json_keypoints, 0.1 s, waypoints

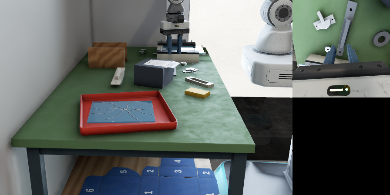R 466 50 75, -1 -1 -100, 93 36 -1, 30. Base. Camera 435 1506 402, 9 -93 -34, -99 -10 0
{"arm": {"points": [467.5, 51.4, 194.7, 442.8, 41.1, 75.1, 489.6, 59.1, 74.4]}, "base": [0.0, 0.0, 0.000]}

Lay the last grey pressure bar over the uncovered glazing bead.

{"arm": {"points": [470.2, 73.4, 180.9, 443.9, 71.7, 61.2, 494.0, 74.9, 60.7]}}
